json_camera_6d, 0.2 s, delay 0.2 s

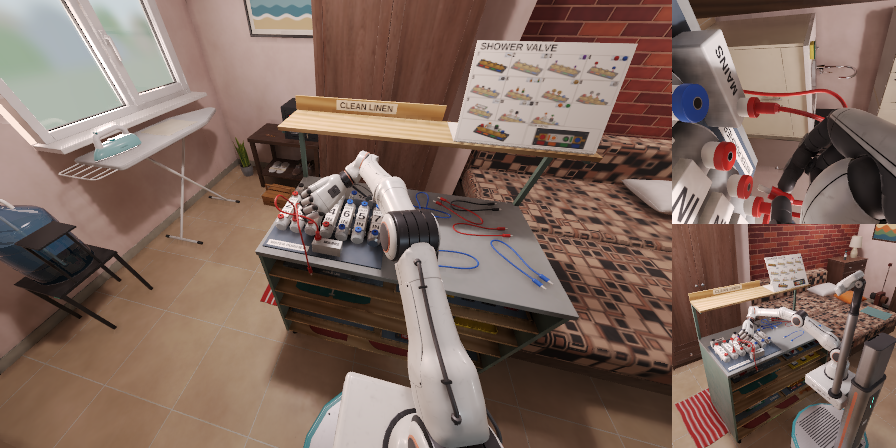R -121 -43 869, -72 28 63, -40 57 -72, 0, tips 26 52 154, 27 79 157, 9 64 88, -14 62 79, -31 60 72. Base. Head 14 43. Camera 1541, 0 -73 -69
{"arm": {"position": [-0.121, -0.043, 0.869], "rotation": [0.561, 0.771, 0.302, -0.402, 0.572, -0.715], "gripper": 0.000, "thumb": [0.026, 0.052, 0.154], "index": [0.027, 0.079, 0.157], "middle": [0.009, 0.064, 0.088], "ring": [-0.014, 0.062, 0.079], "little": [-0.031, 0.060, 0.072]}, "base": [0.000, 0.000, 0.000], "head": [0.236, 0.757]}

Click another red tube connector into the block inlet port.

{"arm": {"position": [-0.120, -0.041, 0.871], "rotation": [0.580, 0.742, 0.336, -0.403, 0.620, -0.673], "gripper": 0.000, "thumb": [0.026, 0.063, 0.148], "index": [0.028, 0.068, 0.151], "middle": [0.009, 0.064, 0.088], "ring": [-0.015, 0.062, 0.078], "little": [-0.031, 0.060, 0.072]}, "base": [0.000, 0.000, 0.000], "head": [0.236, 0.757]}
